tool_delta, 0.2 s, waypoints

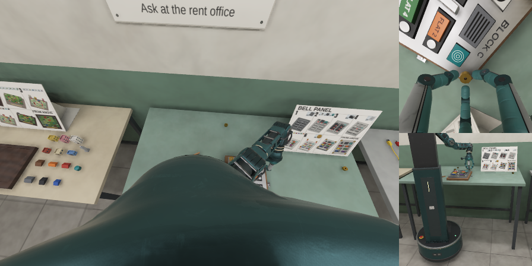R 357 789 242, -1 100 0, 1 0 100, 31, tips 0 -24 152, 21 12 152, -20 12 152. Base. Head -7 62. Camera 1707, 0 88 47, 100 0 0

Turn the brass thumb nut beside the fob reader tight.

R501499501500499440501t500500500i500500500m500500500 B500500500
